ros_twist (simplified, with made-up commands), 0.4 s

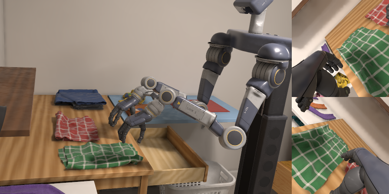R 580 -136 933, 10 3 -99, 95 28 10, 96, tips 17 -12 123, 21 106 124, 4 106 125, -13 106 122, -28 102 103. L 597 94 953, 7 -1 -100, -98 17 -7, 51, tips 14 -14 124, 21 -79 125, 4 -80 125, -12 -80 121, -28 -82 110. Base. Camera 930 1308 1493, -29 -92 -27, -96 27 9

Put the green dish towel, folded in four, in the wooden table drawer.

right_twist: {linear: {x: 0.057, y: 0.015, z: -0.018}, angular: {x: -0.02, y: 0.04, z: 0.07}}
right_gripper: {position: 0.076}
right_thumb: {thumb_x: 0.000, thumb_y: 0.038, thumb_z: 0.002}
right_index: {index_x: 0.001, index_y: -0.033, index_z: 0.004}
right_middle: {middle_x: 0.000, middle_y: -0.034, middle_z: 0.001}
right_ring: {ring_x: 0.000, ring_y: -0.030, ring_z: -0.001}
right_little: {little_x: -0.001, little_y: -0.022, little_z: 0.012}
left_twist: {linear: {x: 0.042, y: -0.015, z: -0.027}, angular: {x: 0.01, y: 0.05, z: -0.07}}
left_gripper: {position: 0.060}
left_thumb: {thumb_x: 0.002, thumb_y: 0.013, thumb_z: 0.000}
left_index: {index_x: 0.000, index_y: -0.013, index_z: 0.001}
left_middle: {middle_x: 0.000, middle_y: -0.012, middle_z: 0.000}
left_ring: {ring_x: 0.000, ring_y: -0.012, ring_z: 0.000}
left_little: {little_x: 0.000, little_y: -0.014, little_z: 0.000}
cmd_vel: {linear: {x: 0.000, y: 0.000}, angular: {z: 0.000}}
